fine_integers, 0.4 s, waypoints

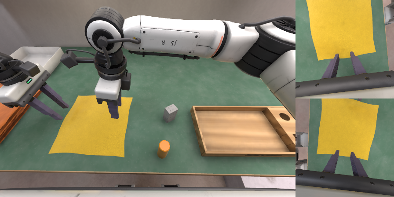R 375 110 92, 1 14 -99, 100 -4 0, 40. L 385 325 61, -1 -16 -99, -100 4 0, 40. Base. Head 0 52. Camera 146 1 441, 62 0 -78, 0 -100 0
37481,10990,9194,-21965,-21020,-1582,4048,38495,32507,6131,20949,-21775,1602,3991,0,0,0,13,9007

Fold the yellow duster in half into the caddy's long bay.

37479,11061,4054,-21930,-21006,-1706,4048,38489,32406,3914,20945,-21840,1627,3990,-15,0,1,10,9004
